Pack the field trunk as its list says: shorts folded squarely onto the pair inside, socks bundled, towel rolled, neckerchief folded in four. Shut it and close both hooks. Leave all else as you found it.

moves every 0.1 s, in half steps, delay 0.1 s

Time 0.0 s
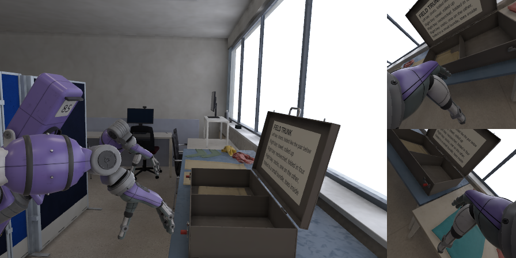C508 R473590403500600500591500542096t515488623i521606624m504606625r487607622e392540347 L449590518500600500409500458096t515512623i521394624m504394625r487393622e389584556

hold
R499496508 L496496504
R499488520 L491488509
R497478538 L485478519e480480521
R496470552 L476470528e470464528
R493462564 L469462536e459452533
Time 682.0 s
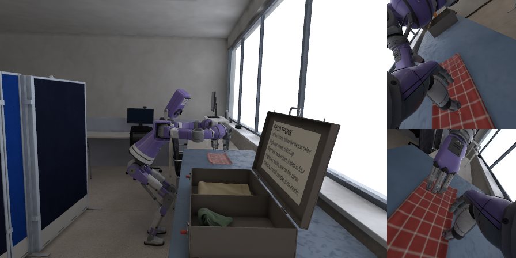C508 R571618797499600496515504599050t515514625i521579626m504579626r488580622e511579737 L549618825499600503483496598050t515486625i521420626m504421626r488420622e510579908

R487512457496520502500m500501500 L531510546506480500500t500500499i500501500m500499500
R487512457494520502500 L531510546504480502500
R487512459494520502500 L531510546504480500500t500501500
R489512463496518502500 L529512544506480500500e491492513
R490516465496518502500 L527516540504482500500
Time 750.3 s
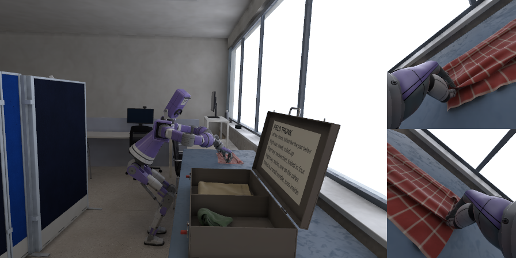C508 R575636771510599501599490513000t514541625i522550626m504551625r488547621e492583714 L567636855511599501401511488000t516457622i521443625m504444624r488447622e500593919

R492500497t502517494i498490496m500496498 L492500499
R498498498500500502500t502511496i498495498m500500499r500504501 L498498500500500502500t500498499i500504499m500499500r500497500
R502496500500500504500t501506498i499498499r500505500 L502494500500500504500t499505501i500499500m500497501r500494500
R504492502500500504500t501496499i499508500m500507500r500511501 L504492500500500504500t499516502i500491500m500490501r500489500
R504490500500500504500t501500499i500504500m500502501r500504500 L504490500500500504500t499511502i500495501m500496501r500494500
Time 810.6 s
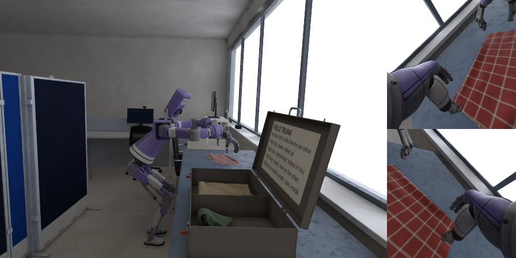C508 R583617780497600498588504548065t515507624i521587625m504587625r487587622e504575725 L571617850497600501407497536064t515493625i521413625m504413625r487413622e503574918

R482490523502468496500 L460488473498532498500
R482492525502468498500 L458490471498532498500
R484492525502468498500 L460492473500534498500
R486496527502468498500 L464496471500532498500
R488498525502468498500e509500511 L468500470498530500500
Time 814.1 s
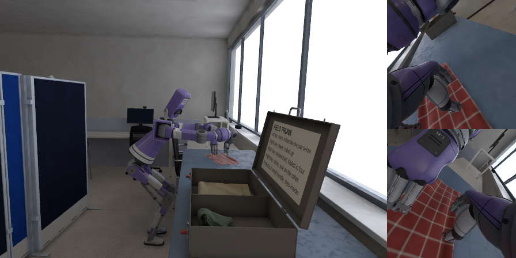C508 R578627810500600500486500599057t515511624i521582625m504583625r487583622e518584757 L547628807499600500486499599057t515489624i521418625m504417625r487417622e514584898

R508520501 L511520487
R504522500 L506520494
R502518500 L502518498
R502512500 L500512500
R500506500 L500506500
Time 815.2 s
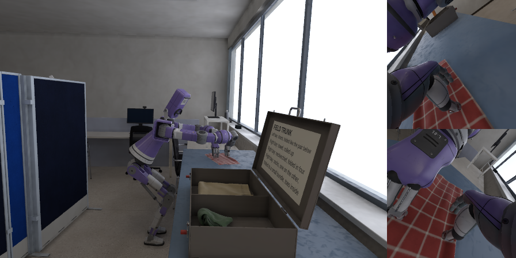C508 R580633811500600500484500599057t515511624i521582625m504583625r487583622e519586762 L549633805500600500484500599057t515489624i521418625m504417625r487417622e515587895

R498518502 L500514500e498504506
R500514500500502500500e500500496 L500512500498500500500
R500512498 L500512500
R500508498 L500510500
R500508500 L500508500
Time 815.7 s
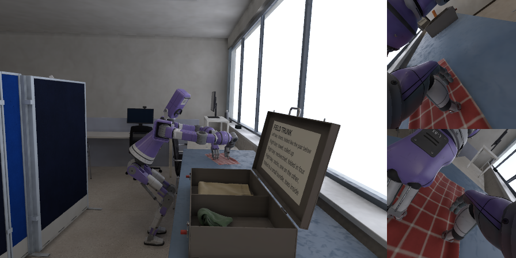C508 R579637811500600500485500599057t515511624i521583625m504583625r487583622e519587761 L549637804500600498485502599057t515489624i521418625m504417625r487417622e514588896

L500504500
hold
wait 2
R502506498500498502500t500503500i500498500m500499500r500495500 L500506502t500497500i500501500r500505500
R502506494t500509500i500495500m500498500r500494500 L502506504t501491500i500505500m500502500r500506500
Rt500514499i500492500m500496500 L502506506t501486499i500508500m500504500
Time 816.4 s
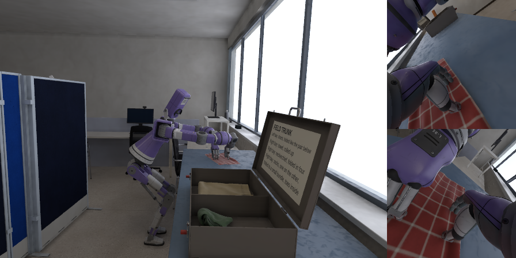C508 R579637811500600500485500599056t515511624i521582625m504583625r487582622e519587762 L549637804500600498485502599057t515489624i521418625m504417625r487417622e514589896

R502508494t500515498i500492499m500495499r500496500 Lt501485498i500508499m500505499r500503500
R502508496t501514498i500492499m500493499r500496500 L500508504t501486498i500508499m500506499r500504500
R500506496t501510498i500493499m500493499r500494500 L500506506t501490499i500508499m500506500r500506500
R500506496i500494500m500494500r500494500 L500506506t500493499m500506500r500506500
R500504494t500503500m500495500r500494500 L500504506t500495499i500506499m500505500r500506500
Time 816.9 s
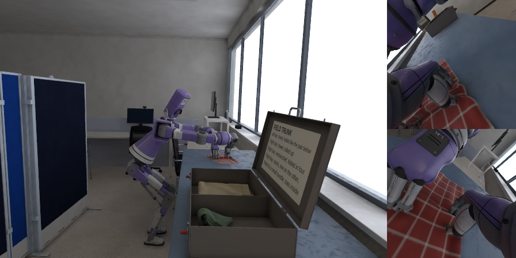C508 R580637810500600500484500599030t516529623i521571624m504575624r487574622e519587762 L549637806500600498485502599030t516472623i521428625m504424624r488425622e514589897

R500504494t500499501 L500504506t500498500i500504500m500504500r500505500
R502504494500500500500r500496500 L500504506t500501501r500504500
R502504494t499497501m500498501r500497500 L500504506t500504502i500500501r500501500
R500506494t499499500i500498500r500497500 L500504506t499508502i500497501m500501501r500498500
R500506494t500501500m500498500 L500506506t499509502r500497500
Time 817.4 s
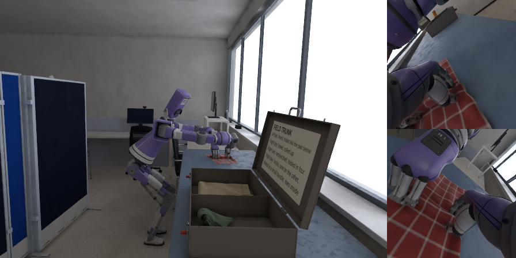C508 R580637808500600501484499599024t516530623i521568625m504570624r487567622e519587762 L549637807500600498484502599022t516469623i521433624m504430624r488433622e513589898

R500506494t500502500i500497500m500498500r500498500 L500506506t499506502i500500501m500501501r500499500
R502506494t500507498i500495499m500497499 L500506506t500499500i500501500r500504500
R502506494t500507499i500494499m500497500r500498500 L499506508500500500500t501493499i500504499m500502499r500505500
Rt500505499i500496499 Lt501489497i500507498m500504498r500505500
R500504496t500499501r500498500 Lt501494499i500504499m500502499
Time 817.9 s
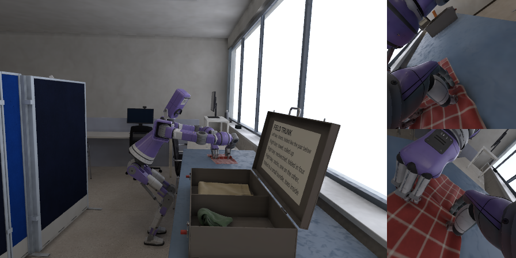C508 R580638807500600501484499599014t516536622i521563624m504566624r487564622e519587761 L548637808501600498484502599024t515470624i521432625m504431625r488434622e513589899

Rt500497502i500500501r500498500 Lt501500500i500501500
R500504498t500495502i500501501 Lt500504501i500499501m500499501r500501500
Rm500500501r500498500 Lt500504501i500498501r500501500
Rm500499501r500498500 Lt500504501
Rt499496501 Lr500501500
Rt499496501i500501501 Lt500503501
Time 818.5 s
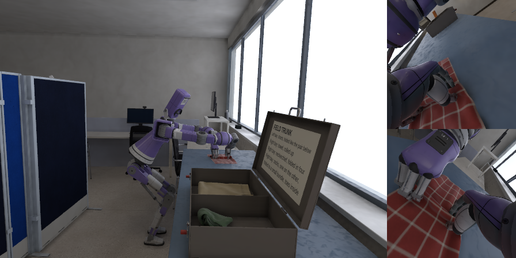C508 R580637807500600501484499599014t516534623i521562624m504564625r487560622e519587761 L548637808501600497484503599018t515467623i521436625m504433625r488437622e513589899

Rr500499500
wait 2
R500506496r500501500 Lt501497500i500502500m500501500
R500504496t500499501i500499500m500498500r500503500 L500504504t501491498i500505499m500503499
R500504494t500501500m500499500r500499500 Lt501488497i500507499m500504499r500501500
Rt500507498i500495499m500498499 L500504504t501489497m500504499r500502500
R500504494t501512496i500492497m500496498r500496500 L500502504i500505499m500504500
Rt501512496 Lt501494498i500505498r500503500
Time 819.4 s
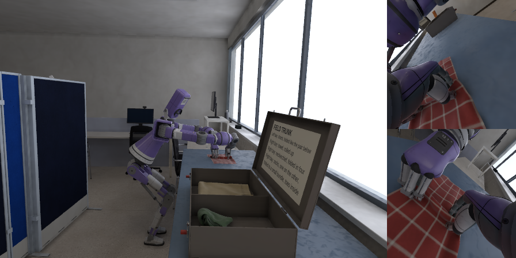C508 R580637807500600501484499599012t516535623i521561625m504563625r487559622e519587761 L548637809501600498484503599006t516459622i521440624m504436624r488438622e513589900

Lt501494498i500506498m500503499
Ri499495499m500499500 L500502502m500503499r500503500
Rt500504499
R502500500m500499500 L500500500t501493498
R502494500t500505498i500494498m500498500r500499500 L500494498
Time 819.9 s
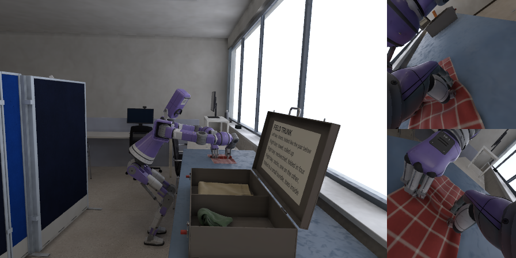C508 R580637806500600501484499599001t516542621i521558624m504559624r487557622e519587761 L548637809501600498485502599004t515458622i521441624m504438624r487440622e513589900

R502486502t500506498 L500486498
R500476502m500498500 L500476498i499506499m500503500r500502499
R500468502 L500470498
R500466502i499494498r500499499 L500466496t501493497m500503499r500502500
R500466504 L500464496i500506498m500503499r500502500
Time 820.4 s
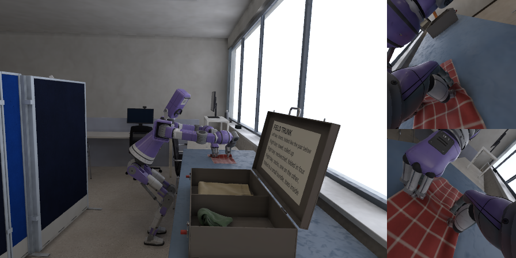C508 R580633806500600501484499599000t516543621i521558624m504558624r487556622e519585760 L548633809500600498484502599001t515457622i520442624m504440625r487442622e513587900

R500468504 L500468496t502492497r500502500
R500474504i500493498 L500476498e502484498
R500486502 L500484498i500506498e502486498
Le500492502
R500500500t500507498m500498499
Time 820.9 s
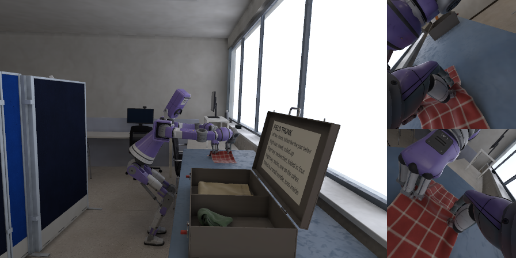C508 R580626807500600501484499599000t516542621i521557624m504558624r487555621e519582760 L548626808501600498485502599001t515458622i521442624m504441624r487443622e514583899

Lr500501500
Rr500499500
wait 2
Ri499493498m500497500
Lm500503499
hold
Rt501508497i500492497r500499500
Rt501509497
R498492500 L498494500
R494482500500502500500m500497499 L496484500500502500500
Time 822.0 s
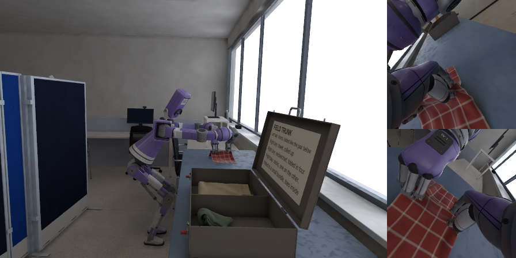C508 R580626807500600501484499599000t516542622i521557625m504557625r487554621e519582760 L548626808500600498485502599001t515458622i521442624m504441624r487444622e514583899

R490470501500504498500 L492470499502504498500
R488460503500504498500 L488460501502504498500
R486452501500504498500r500499500e494476471 L486452501502504498500
R484446503500506498500 L484446501502506498500
R482444503500506496500 L482444501502506498500
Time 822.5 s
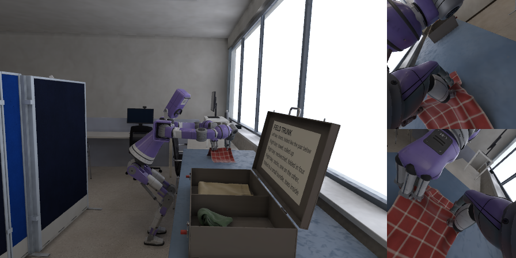C508 R578617808501600500487500599000t516542622i521557625m504557625r487553621e518579754 L546618808502600499487501599001t515458622i521442624m504441624r487444622e514579899

R482444503502504496500 L480446501502504498500
R480444505502504496500 L480446505502504496500e498466502
R477448506500504496500 L480446505500506496500e496466506
R477446506500504496500 L477448506500504496500
R477448508500504496500 L475448506500504496500
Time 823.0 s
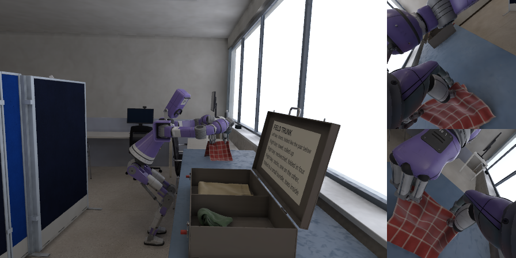C508 R573603809505600501492500600000t516542622i521557625m504557625r487552621e516573747 L541603809505600500492500600001t515458622i521442624m504441624r487444622e513571900

R475448508500504496500e493472485 L475448506500504496500
R473448508500504496500e489470483 L473446506500504496500
R473448508500504496500 L473448508500504496500
R475448508 L473448508500504496500
R473452510500502498500 L473452510
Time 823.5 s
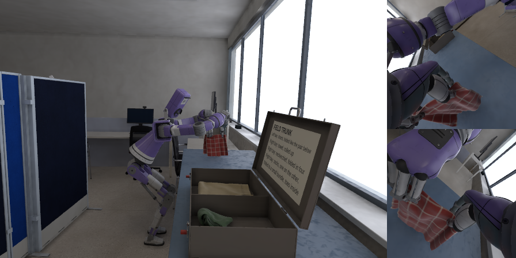C508 R566588811509600501495500600000t516542622i521557625m504557625r487552621e513566743 L534589811509600500496500600001t515458622i521442624m504441624r487444622e511563902

R473448512500502496500 L473448510500502496500
R471448512500502496500 L471448510500502496500
R471450512500502496500 L473448512500502496500
R473450512500502496500e490470497 L473452512
R473450512e490468499 L471452512500502496500e483466507
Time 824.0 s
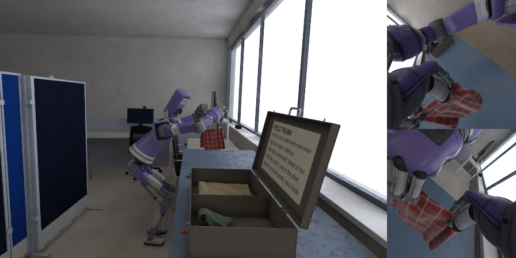C508 R559575814513599500497500600000t516542622i521557625m504557625r487552621e512560742 L527575814513599500498500600001t515458622i521442624m504441624r487444622e509557904

R471450512500500498500 L471450512
R471450514500500496500 L471448512500502496500
R473456512500502496500 L475456512
R477462510 L477462510500500498500
R483472507 L483472507500500498500
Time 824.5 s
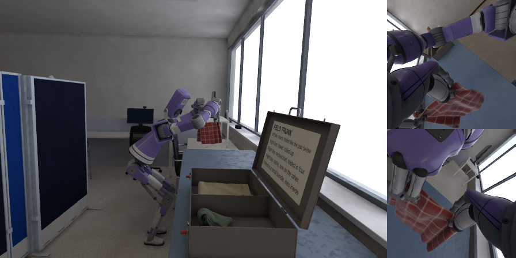C508 R552562817516599500499500600000t516542622i521557625m504557625r487552621e510552743 L520562817516599500499500600001t515458622i521442624m504441624r487444622e505549905

R490480505500500498500 L490480503
R494490502 L496490502
R498496502 L498496502
hold
L500500500
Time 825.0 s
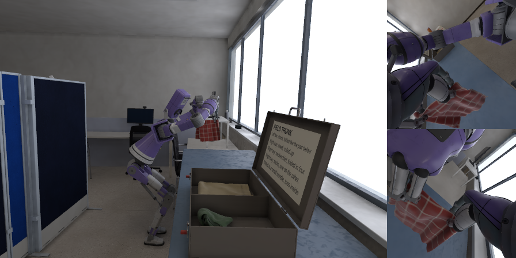C508 R549558818517599500499500600000t516542622i521557625m504557625r487552621e509550744 L518558818517599500499500600001t515458622i521442624m504441624r487444622e504547906

hold
hold
hold
hold
hold
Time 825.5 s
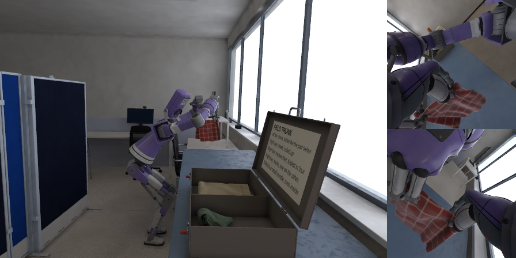C508 R549558818517599500499500600000t516542622i521557625m504557625r487552621e509550744 L518558818517599500499500600001t515458622i521442624m504441624r487444622e504547906

hold
hold
hold
hold
hold
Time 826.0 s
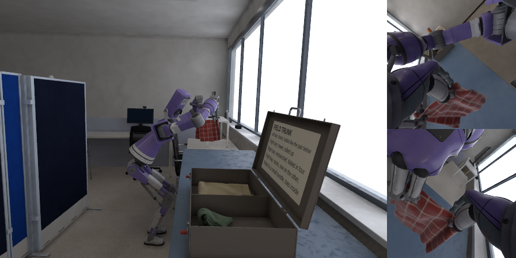C508 R549558818517599500499500600000t516542622i521557625m504557625r487552621e509550744 L518558818517599500499500600001t515458622i521442624m504441624r487444622e504547906

hold
hold
hold
hold
B500499500
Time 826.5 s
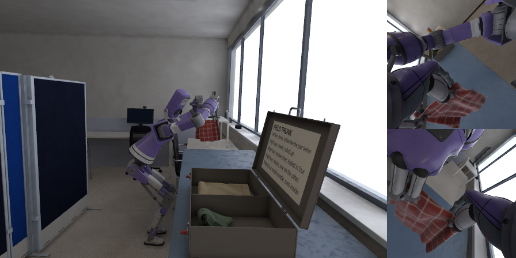C508 R549558818517599500499500600000t516542622i521557625m504557625r487552621e509550744 L518558818517599500499500600001t515458622i521442624m504441624r487444622e504547906

B500497500
R500500498 B500496500
B500495500
B500494500
B500493500
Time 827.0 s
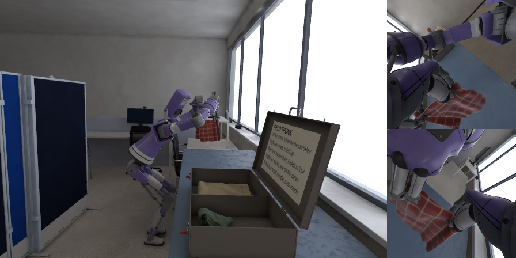C508 R549558816517599500499500600000t516542622i521557625m504557625r487552621e509550742 L518558816517599500499500600001t515458622i521442624m504441624r487444622e504547904

B500491500
B500490500
B500489500
B500488500
B500487500
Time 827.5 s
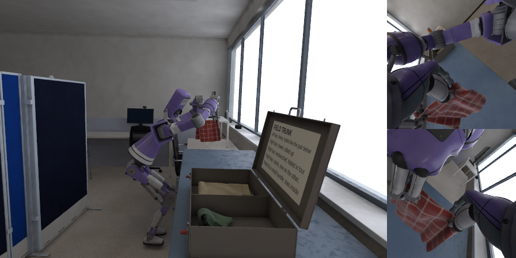C508 R549558811517599500499500600000t516542622i521557625m504557625r487552621e509550738 L518558811517599500499500600001t515458622i521442624m504441624r487444622e504547899

B500485500
B500484500
B500483500
B500482500
B500481501
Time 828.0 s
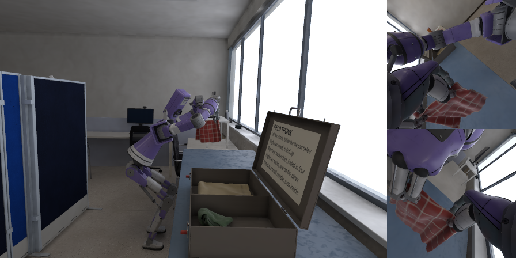C508 R549558803517599500499500600000t516542622i521557625m504557625r487552621e509550730 L518558803517599500499500600001t515458622i521442624m504441624r487444622e504547891

B500480501
B500479500
B500478500
B500476500
B500476500
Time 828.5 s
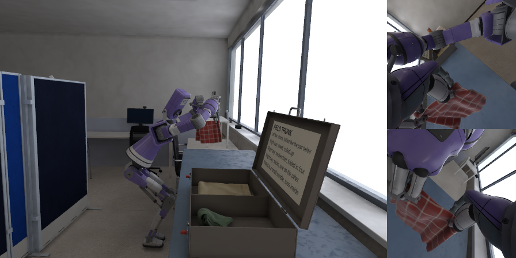C508 R549558792517599500499500600000t516542622i521557625m504557625r487552621e510550719 L518558792517599500499500600001t515458622i521442624m504441624r487444622e504547881

B500475500
B500474500
B500472500
B500471500
B500471501
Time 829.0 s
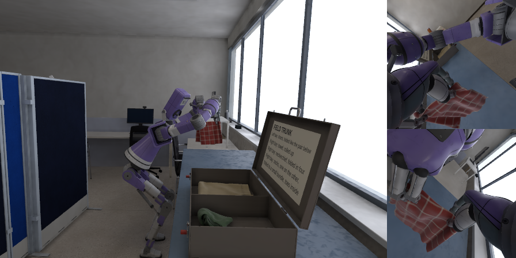C508 R550558778517599500499500600000t516542622i521557625m504557625r487552621e510550705 L518558778517599500499500600001t515458622i521442624m504441624r487444622e504547867

B500470501
B500469500
B500469500
B500468500
B500466500
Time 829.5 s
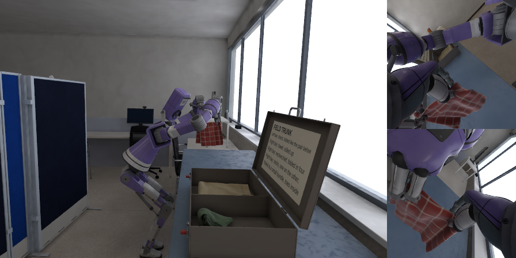C508 R550558762517599500499500600000t516542622i521557625m504557625r487552621e510550689 L518558762517599500499500600001t515458622i521442624m504441624r487444622e504547851

B500466500
B500466500
B500465500
B500464501
B500463501
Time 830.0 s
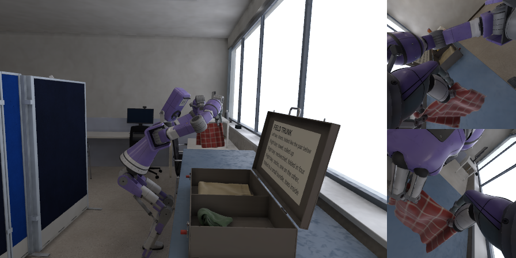C508 R550558744517599500499500600000t516542622i521557625m504557625r487552621e510550671 L518558743517599500499500600001t515458622i521442624m504441624r487444622e505547833

B500462500
B500462500
B500462500
B500461500
B499460500
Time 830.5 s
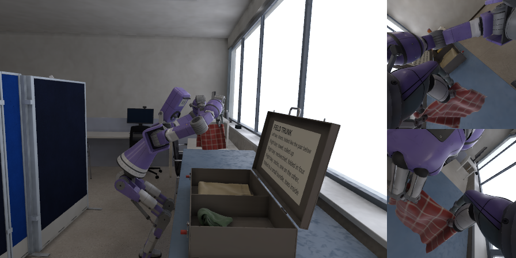C508 R550558724517599500499500600000t516542622i521557625m504557625r487552621e511550651 L519558724517599500499500600001t515458622i521442624m504441624r487444622e505547813

B499459501
B500459501
B500459500
B500459500
B500459500
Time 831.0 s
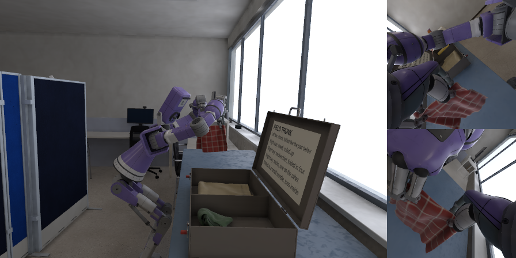C508 R550558702517599500498500600000t516542622i521557625m504557625r487552621e511550630 L519558702517599500499500600001t515458622i521442624m504441624r487444622e505547792

B500458500
B500457500
B500457501
B500457501
B500458500
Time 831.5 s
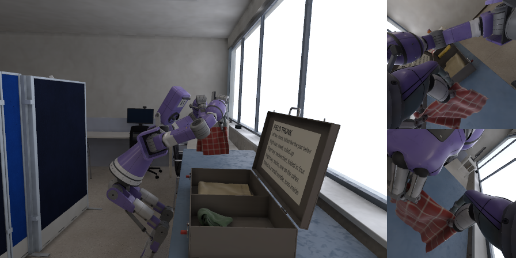C508 R551558680517599500498500600000t516542622i521557625m504557625r487552621e511550608 L519558680517599500498500600001t515458622i521442624m504441624r487444622e505547769

B500458500
B500457500
B500457501
B500458500
B500457500
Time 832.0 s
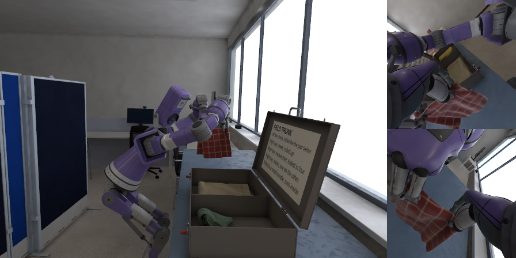C508 R551558657517599500498500600000t516542622i521557625m504557625r487552621e512550585 L519558657517599500498500600001t515458622i521442624m504441624r487444622e505547747

B500457500
B500457501
B500457501
B500458500
B500459500
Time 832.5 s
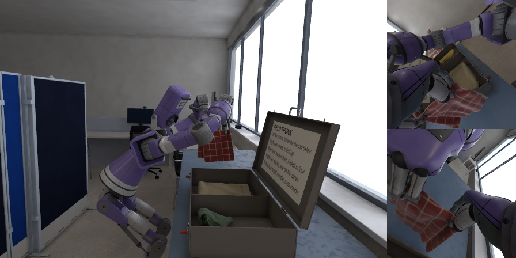C508 R551558635517599500498500600000t516542622i521557625m504557625r487552621e512550563 L520558634517599500498500600001t515458622i521442624m504441624r487444622e505547724

B500459500
B500459500
B500459500
B500459501
B500460501
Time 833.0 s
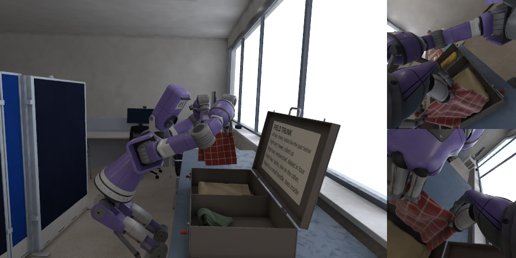C508 R552558613517599500498500600000t516542622i521557625m504557625r487552621e513550540 L520558612517599500498500600001t515458622i521442624m504441624r487444622e506547702

B500460500
B500461500
B500461500
B500461500
B500463500
